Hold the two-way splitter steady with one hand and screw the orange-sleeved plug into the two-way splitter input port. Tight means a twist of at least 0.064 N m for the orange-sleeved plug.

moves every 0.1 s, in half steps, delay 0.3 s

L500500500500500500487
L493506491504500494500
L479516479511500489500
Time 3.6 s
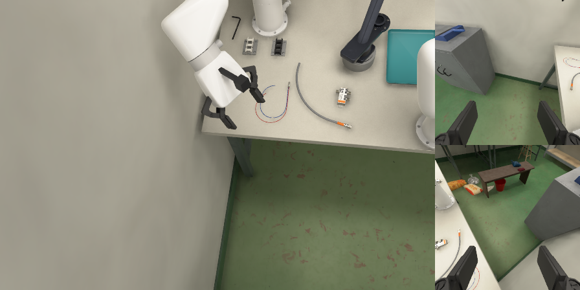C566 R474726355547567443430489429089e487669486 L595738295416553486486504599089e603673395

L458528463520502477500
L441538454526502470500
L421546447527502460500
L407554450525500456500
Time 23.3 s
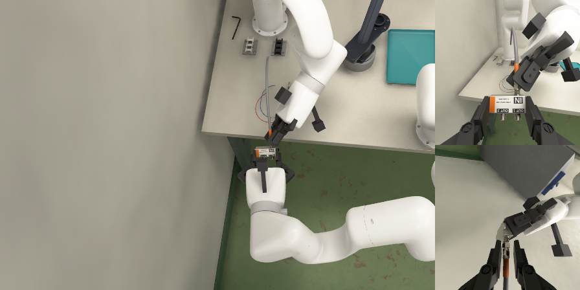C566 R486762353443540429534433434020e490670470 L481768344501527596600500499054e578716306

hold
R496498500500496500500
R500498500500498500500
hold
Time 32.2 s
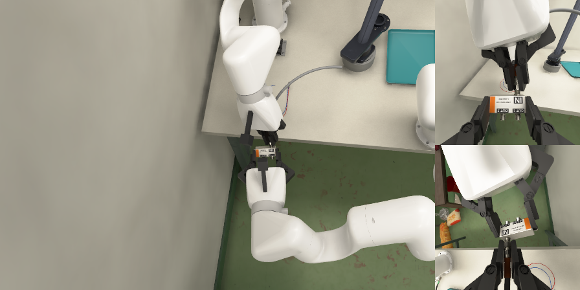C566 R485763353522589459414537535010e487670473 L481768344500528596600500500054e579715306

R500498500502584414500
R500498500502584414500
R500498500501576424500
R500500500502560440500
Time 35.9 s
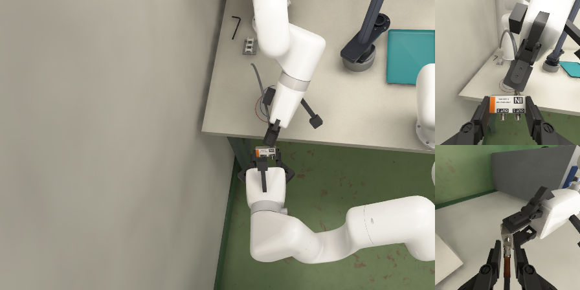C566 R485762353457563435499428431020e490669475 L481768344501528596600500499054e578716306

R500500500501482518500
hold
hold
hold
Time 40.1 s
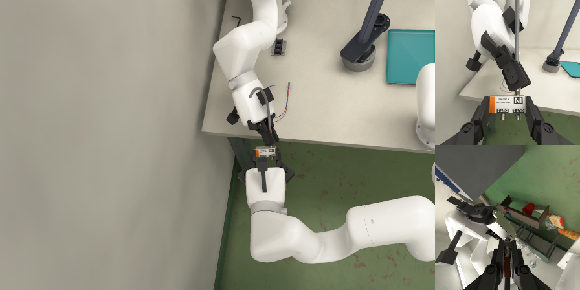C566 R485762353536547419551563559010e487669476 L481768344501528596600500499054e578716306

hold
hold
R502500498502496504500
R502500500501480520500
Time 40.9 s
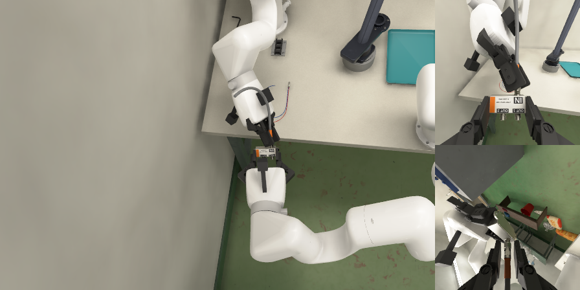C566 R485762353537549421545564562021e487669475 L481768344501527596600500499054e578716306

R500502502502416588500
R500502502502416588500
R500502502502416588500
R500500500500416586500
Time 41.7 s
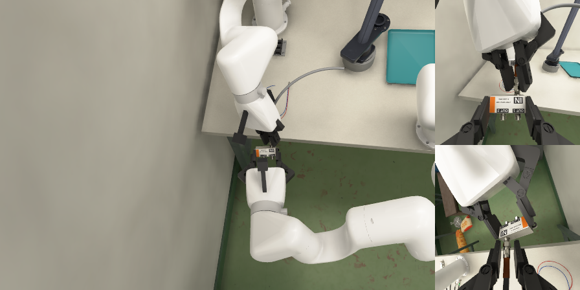C566 R485763353521589460413536535021e487670473 L481768344501527596600500499054e578716306

R498498500500416588500
R498498500502416590500
R498500500502418588500
R498498500500416588500
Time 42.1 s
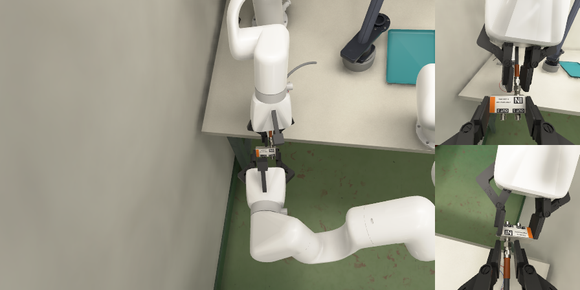C566 R485763353487592462405478479021e488670473 L481768344501528596600500499054e578716306

R498500500500416588500
R498500500500416588500
R502498498500418586500
R500498498499434570500
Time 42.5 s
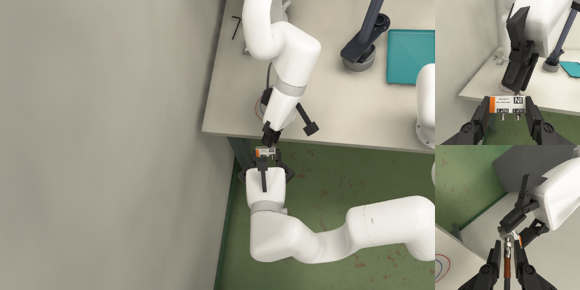C566 R485762353461575447459434437020e489670474 L481768344501528596600500499054e578716306

R502500500501452550479
R500500500500474528500
hold
hold
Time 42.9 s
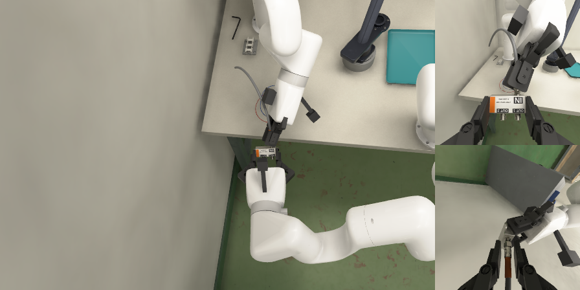C566 R485762353460552425534432435021e490669476 L481768344501528596600500499054e578716306

hold
hold
hold
hold
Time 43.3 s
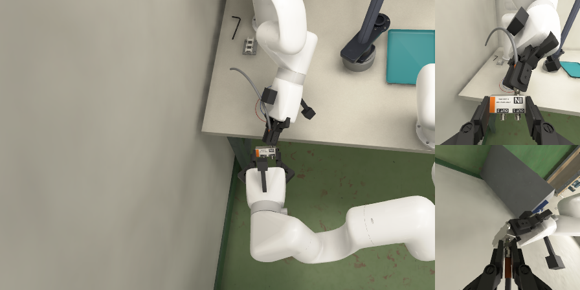C566 R485762353463547420550438440011e490669476 L481768344501528596600500499054e578716306

R500500500500504496500
R500500500501520480500
R498500500501540460500
R498502502498560436500
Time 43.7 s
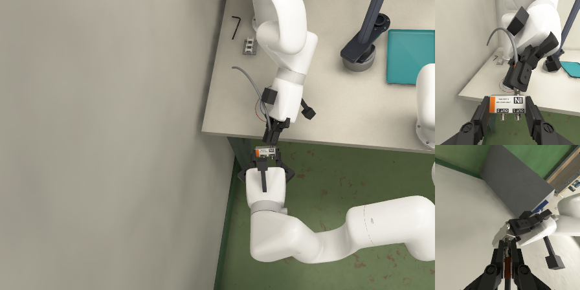C566 R485762353463547420550438440010e490669476 L481768344501528596600500499054e578716306

R498502502497574422500
R498502500498582414500
R498502500498584412500
R498502502498584412500
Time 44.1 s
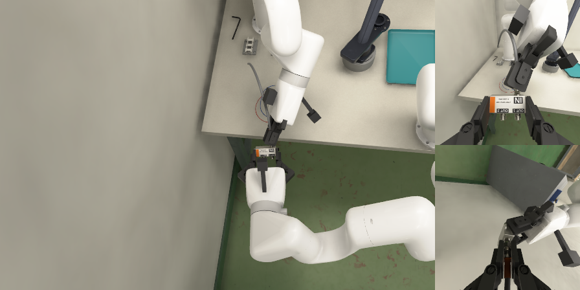C566 R485762353457558430517430431010e490669475 L481768344501527596600500499054e578716306

R500502502498584414500
R500502500498586414500
R500502500498586414500
R500500500498586412500
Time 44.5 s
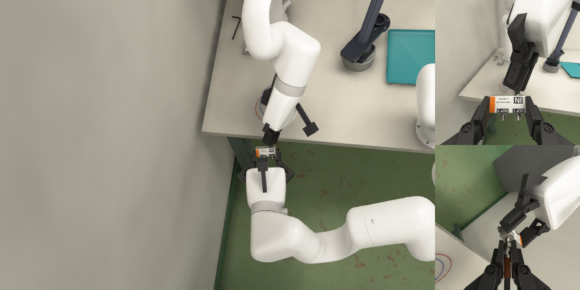C566 R485763353466582453440443444010e489670474 L481768344501527596600500499054e579716306

R500500500498586414500
R502500500500586414500
R500500500500586414500
R500498500500584414500
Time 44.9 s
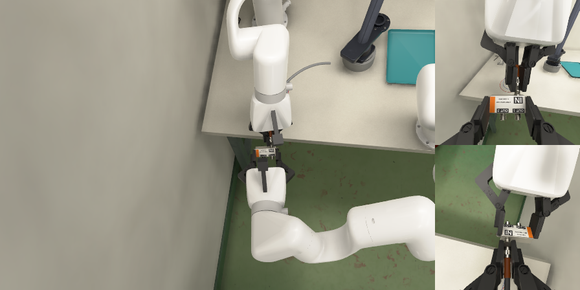C566 R485763353496593464400494494010e488670472 L481768344500528596600500500054e579715306

R502498500502584414500
R500498500502586412500
R502498500502586412500
R500498500502584414500
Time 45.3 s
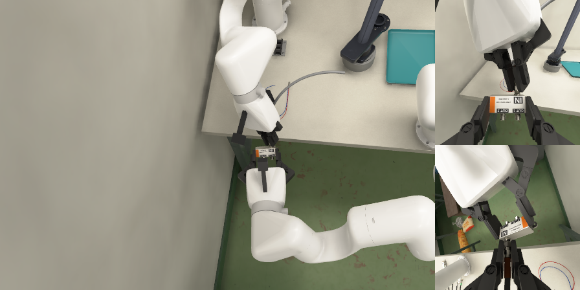C566 R485763353528585456426549546010e487670473 L481768344500528596600500500054e579715306

R500498500502582416500
R500500500503566432500
R500500500503548452500
R498500502502526474500
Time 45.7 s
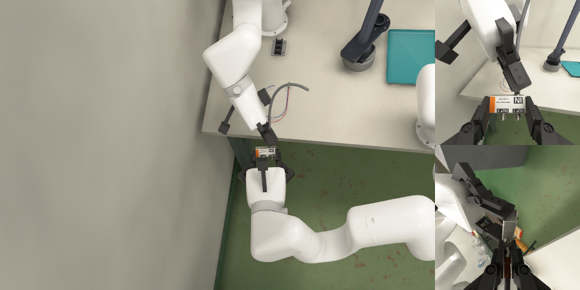C566 R485763353542562434502573569010e487669474 L481768344500528596600500500054e579715306

hold
hold
hold
R500500500500500500510
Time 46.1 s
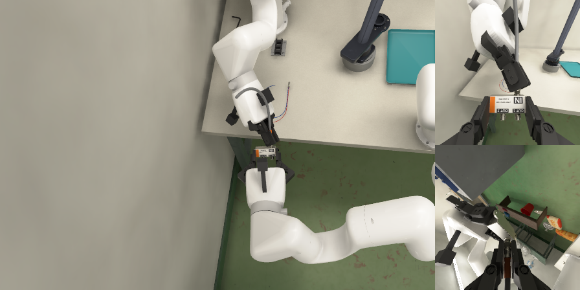C566 R486762353536548420550563560010e487669475 L481768344501528596600500499054e578716306

hold
hold
hold
hold
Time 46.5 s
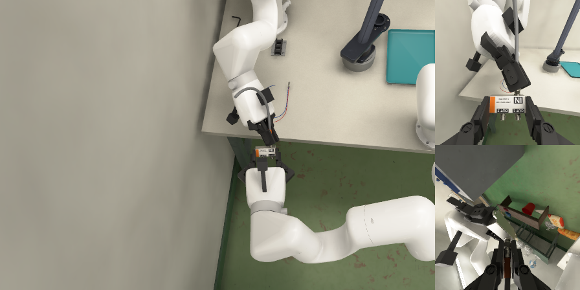C566 R485762353536547419551563559010e487669475 L481768344501528596600500499054e578716306

hold
R500500498501490512500
R500500500502470530500
R500500500501448552500
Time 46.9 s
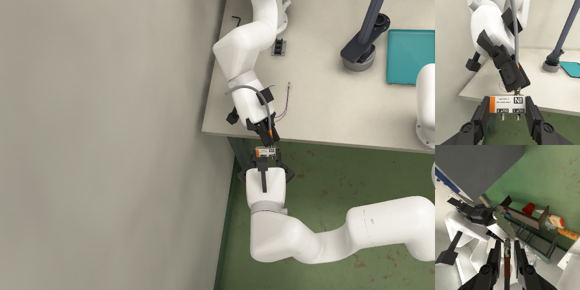C566 R485762353536547419551563559020e487669475 L481768344501527596600500499054e578716306

R500502502501432570500
R500500500501420582500
R500500500502416588500
R500502500502416588500
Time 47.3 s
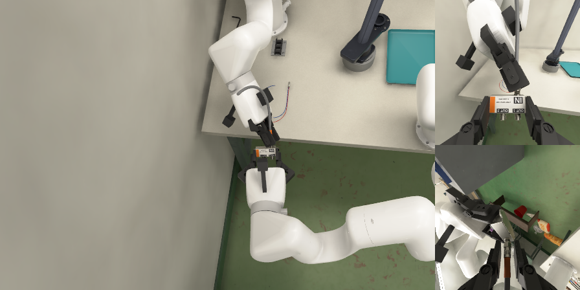C566 R485763353540555427527569567021e487669475 L481768344501527596600500499054e578716306

R502502500502416588500
R498502502502416588500
R498500502500416588500
R498500500500416588500
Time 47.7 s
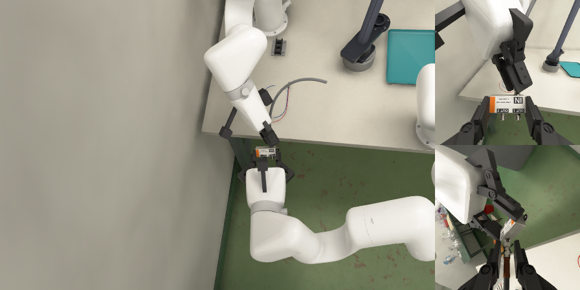C566 R485763353536578449450562560020e487670473 L481768344501527596600500499054e578716306

R500500500502414588500
R500500500502416588500
R498500502502418588500
R498498500500416590500
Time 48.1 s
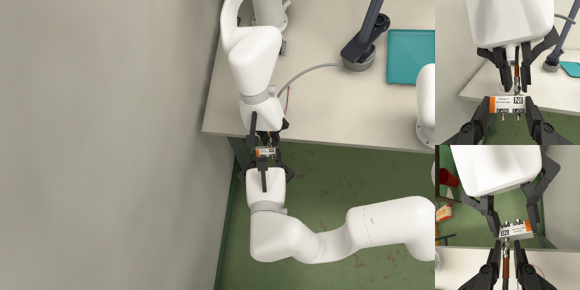C566 R485763353508592463402515515020e487670473 L481768344501527596600500499054e578716306

R498498500500416588500
R498500500500414588500
R498500500502416588500
R500500500502416590500
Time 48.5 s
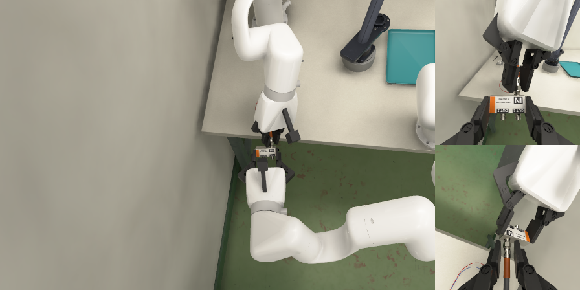C566 R485763353475588459419458460020e488670473 L481768344501528596600500499054e578716306

R500498500500416590500
R500498500499426578500
R498498500500442560500
R502498498499464538479
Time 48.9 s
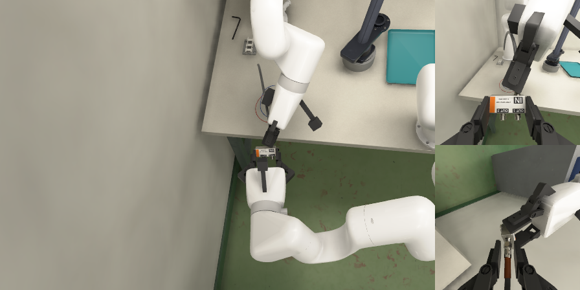C566 R485763353457566438489429431020e490669474 L481768344501528596600500499054e578716306

R500500500501484518500
R500502500
hold
hold
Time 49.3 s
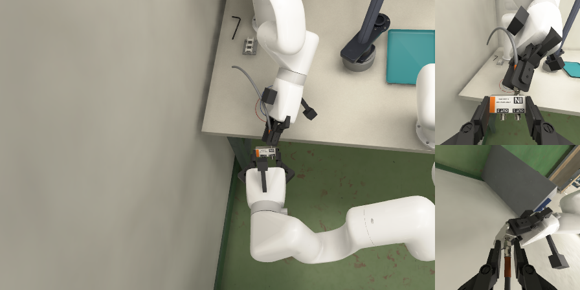C566 R485762353462548421547437439020e490669476 L481768344501528596600500499054e578716306

hold
hold
hold
R498500500499510488500
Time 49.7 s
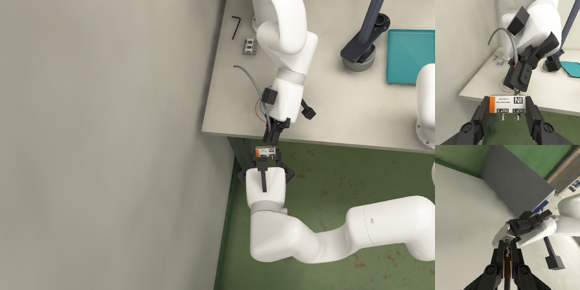C566 R485762353462548421550438439011e490669476 L481768344501528596600500499054e578716306

R498500500500528470500
R498500500499550448500
R498502500499568430500
R498502502498580416500
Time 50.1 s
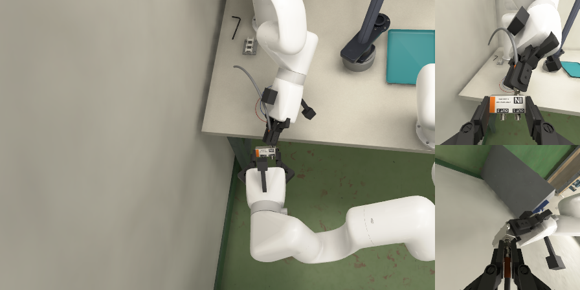C566 R485762353462548421547437438010e490669476 L481768344501528596600500499054e578716306

R498502502498584412500
R498502500498584414500
R498502500498586412500
R500502500498586414500
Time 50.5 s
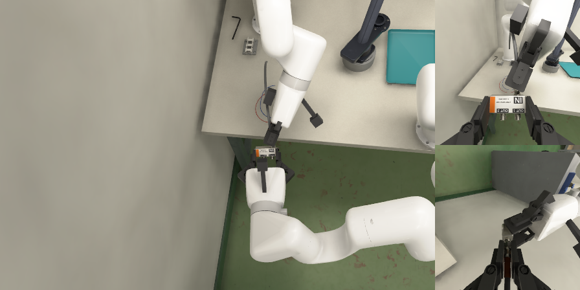C566 R485762353457567439487429431010e490669475 L481768344501527596600500499054e578716306

R500502502498586414500
R500502500498586414500
R500502500498584414500
R500500500500586414500
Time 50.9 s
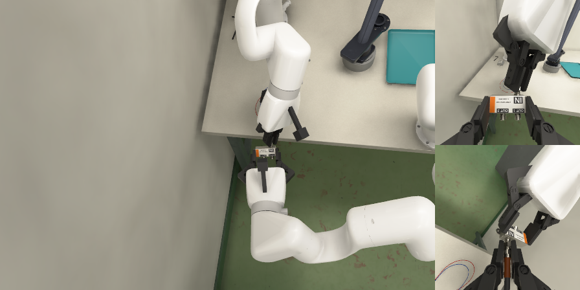C566 R485763353475588459418459460010e488670473 L481768344500527596600500500054e579716306

R502500500500586414500
R502500500500586414500
R502500500500584414500
R500498500500584414500
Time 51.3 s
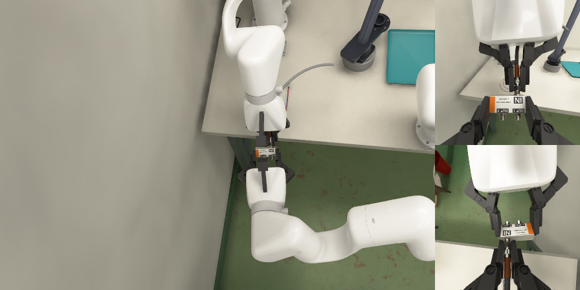C566 R485763353509593463402516515010e487670472 L481768344500528596600500500054e579715306

R500498500502586412500
R500498500502584414500
R500498500502584414500
R500500500501574424500
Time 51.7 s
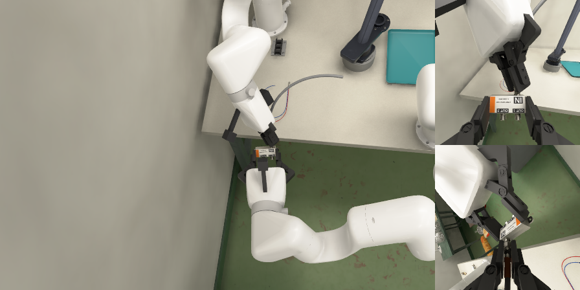C566 R485763353537577448451563560010e486670473 L481768344500528596600500500054e579715306

R500500500502560438500
R500500500503536462500
hold
R498500500502504496500
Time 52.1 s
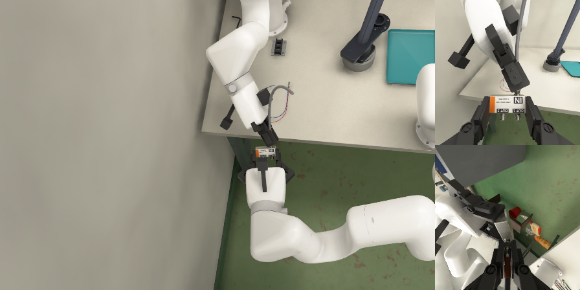C566 R485763353540553425529570565010e487669475 L481768344501528596600500499054e579715306

hold
hold
hold
R500500500500500500510
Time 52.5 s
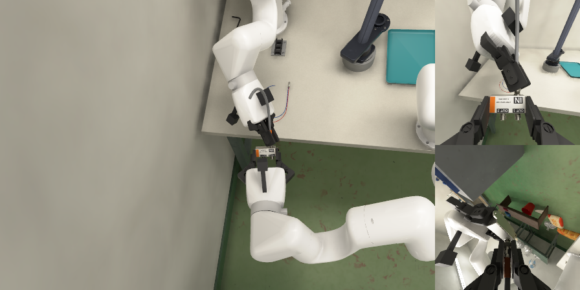C566 R485762353536548420550562560010e487669475 L481768344501527596600500499054e578716306

hold
hold
hold
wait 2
R502500500500498504500
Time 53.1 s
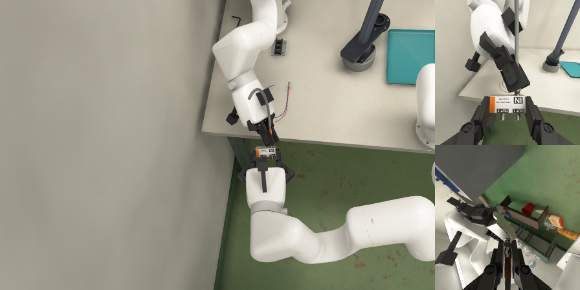C566 R485762353536548420550562560015e487669475 L481768344501527596600500499054e578716306

R500500500501482520500
R502500500501460540500
R500500500502438562500
R500504502501424578500
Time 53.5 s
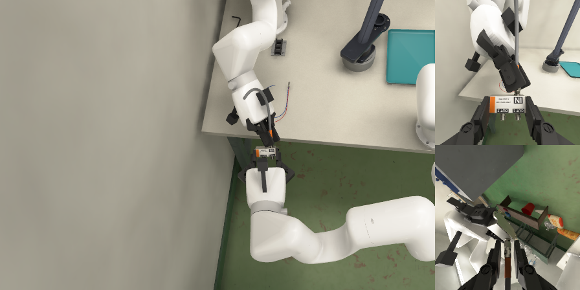C566 R485763353536548420550563560021e487669475 L481768344501527596600500499054e578716306

R498500500500418586500
R500502500502416588500
R500500500502416588500
R502502502502416588500
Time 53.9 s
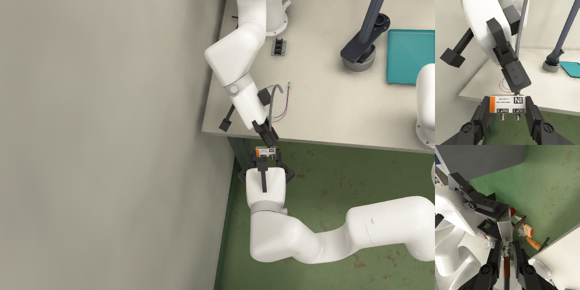C566 R485763353542563435500572569021e487669474 L481768344501527596600500499054e578716306

R498500502500414588500
R500500502502414588500
R498500500502416588500
R500500500500416588500
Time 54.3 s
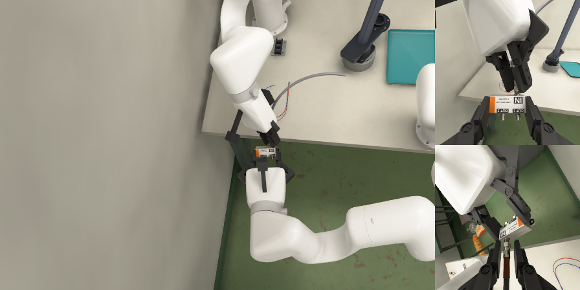C566 R485763353528586456426548547021e487670473 L481768344501527596600500499054e578716306

R498500500500416588500
R498500502502416588500
R498500500502418588500
R498500500500416590500
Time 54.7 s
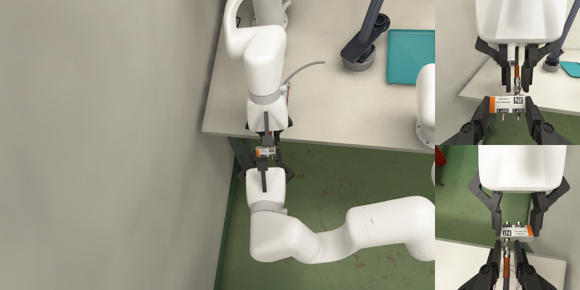C566 R485763353495593464401492493020e487670472 L481768344501528596600500499054e578716306

R498498500500416588500
R500500500500416588500
R500498500500416588500
R500498500500418586500
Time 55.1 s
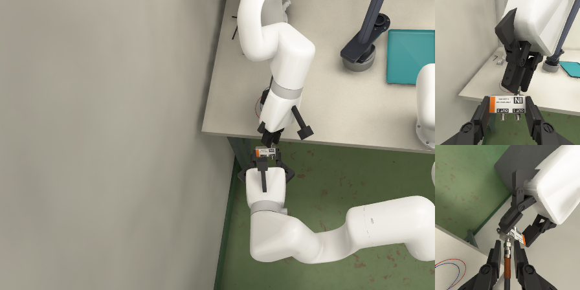C566 R485763353465581452441442444021e489670473 L481768344501528596600500499054e578716306

R500498500501434570500
R502500498501452550479
R500498498500476526500
R500500500499490510500
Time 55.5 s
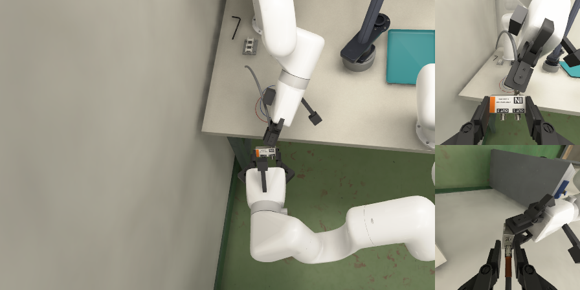C566 R485762353458557429519429432021e490669475 L481768344501528596600500499054e578716306

hold
R498500500500500500500
hold
R498500500500504498500
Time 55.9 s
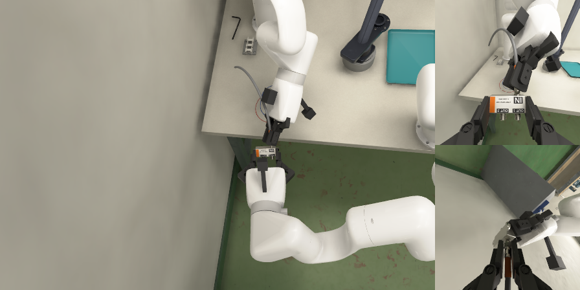C566 R485762353463548421549438439011e490669476 L481768344501528596600500499054e578716306

R498502500499520480500
R498502500499538460500
R498502500500560438500
R498502502499574424500
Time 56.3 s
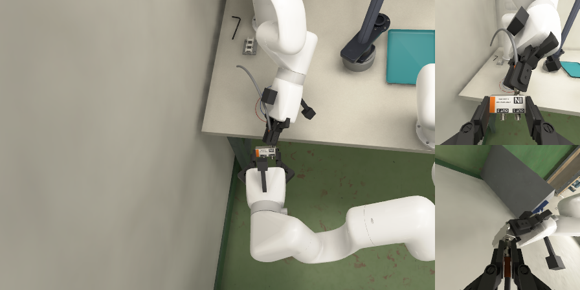C566 R485762353462548421549437439010e490669476 L481768344501528596600500499054e578716306

R498502500498582416500
R498502500498582416500
R498502500498582416500
R498502502498582414500
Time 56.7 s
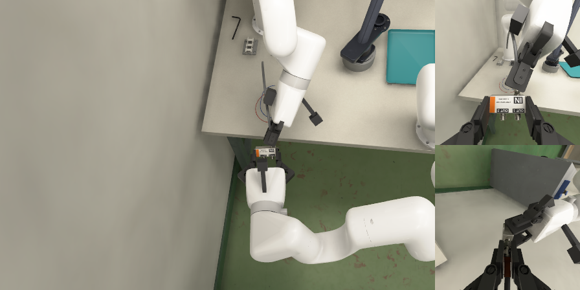C566 R485762353457563436499429430010e490669475 L481768344501527596600500499054e578716306

R500502500496584414500
R500502500498584416500
R500502500500582416500
R500500500500582416500
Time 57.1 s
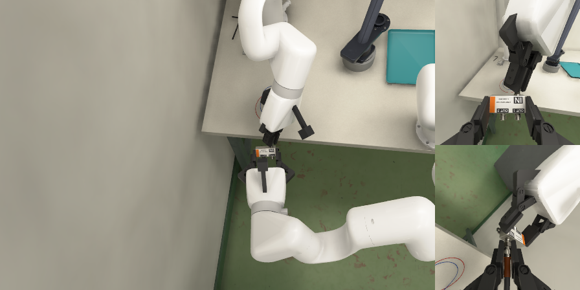C566 R485763353471585457427451452010e489670473 L481768344501527596600500499054e579716306

R500500500498584416500
R502500500500586416500
R500500500500584416500
R500500500500582416500
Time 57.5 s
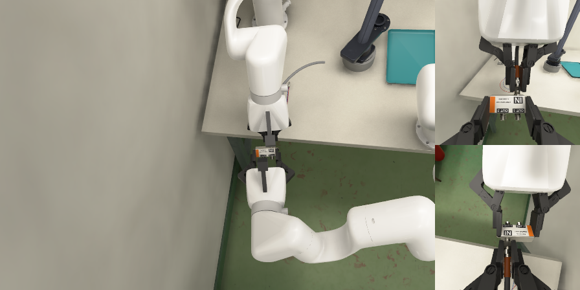C566 R485763353502593464400504503010e487670472 L481768344500528596600500500054e579715306

R500500500502582416500
R500498500502582416500
R500498500502584416500
R500500500501580418500
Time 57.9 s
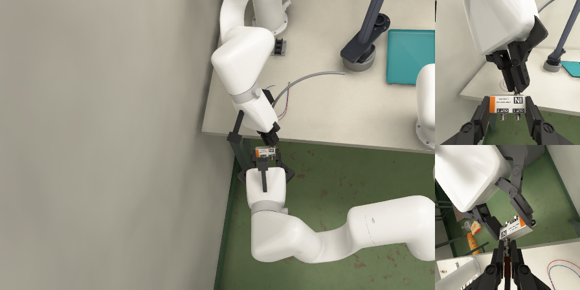C566 R485763353532582453435555552010e486670473 L481768344500528596600500500054e579715306

R500500500503570428500
R498500500502556442500
R498500500503542458500
R498500500502530468500
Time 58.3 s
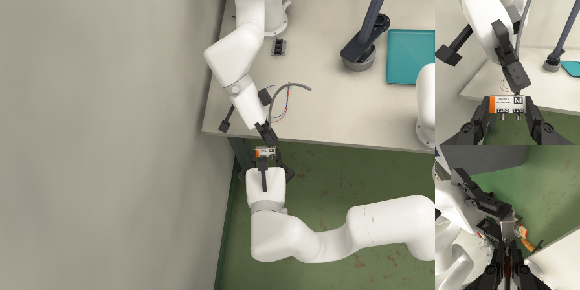C566 R485763353541559431510572568010e487669474 L481768344501528596600500499054e579715306

R498500500501522478500
R498502500501514484500
R500502500501508492500
hold
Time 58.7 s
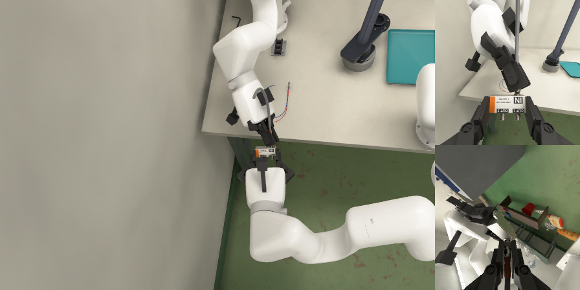C566 R485762353535547419552562559010e487669475 L481768344501528596600500499054e578716306

hold
hold
R498500500
hold
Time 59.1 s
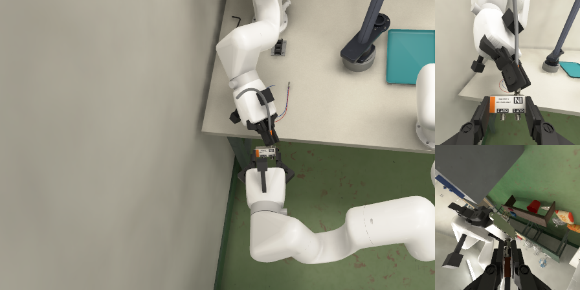C566 R485763353533544417560558555010e487669475 L481768344501527596600500499054e578716306

hold
R500500500500502498510
R500500500500502498509
hold
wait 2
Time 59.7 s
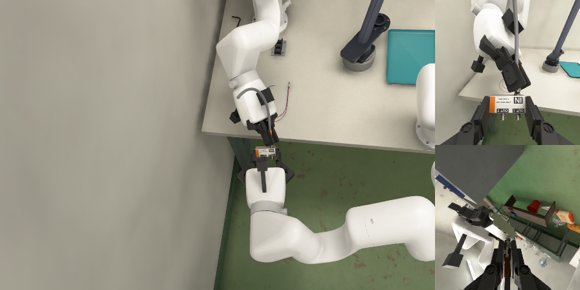C566 R485763353533544417561558555011e487669475 L481768344501527596600500499054e578716306

hold
R498500502501494508510
R491498507501482518500
R483492513500468532500
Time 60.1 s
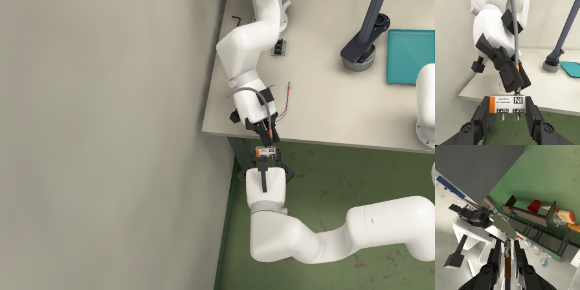C566 R485763353533544416561557554020e487669475 L481768344501527596600500499054e578716306

R473486516501454546500
R469474512502444558531e511500515
R461460507502438564500
R470464504500448554500 Le493488510
